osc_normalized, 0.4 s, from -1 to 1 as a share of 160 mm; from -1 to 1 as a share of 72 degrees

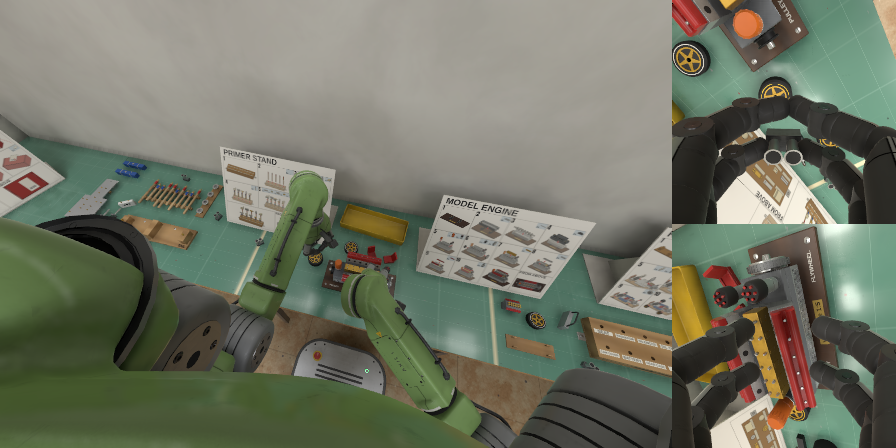R 330 -24 163, 40 -8 -91, -89 21 -41, 38, tips 18 -27 147, 18 27 146, -18 27 146, -18 -27 147. L 397 160 191, -2 0 -100, -82 57 1, 0, tips 18 8 142, 18 -3 140, -18 -17 145, -18 17 145. Base. Camera 97 18 851, 50 13 -85, 26 -97 0

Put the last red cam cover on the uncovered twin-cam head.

[0.072, -0.413, 0.094, 0.063, 0.110, -0.394, 0.39, 0.000, 0.000, 0.000, 0.000, 0.000, 0.000, 0.000, 0.000, 0.000, 0.000, 0.000, 0.000, -0.047, -0.488, -0.018, -0.009, 0.002, 0.315, 0.74, 0.000, 0.085, 0.032, 0.000, -0.110, 0.049, 0.000, -0.115, 0.054, 0.000, 0.115, 0.054, 0.000, 0.000, 0.000]
